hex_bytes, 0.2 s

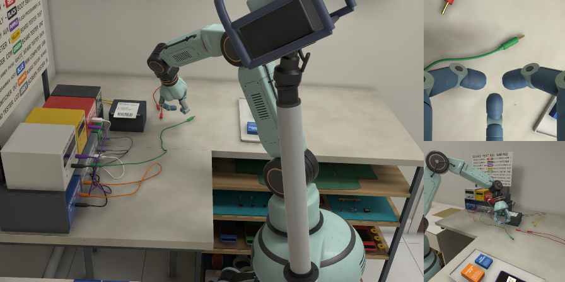R -67 753 1502, 23 88 41, 96 -27 4, 20, tips 0 -18 133, 16 9 133, -15 9 132. Base. Camera 1683, 3 51 86, 100 -6 0

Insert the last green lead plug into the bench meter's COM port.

8BC8668E775884A935DC3800800800800800800800800800800800800
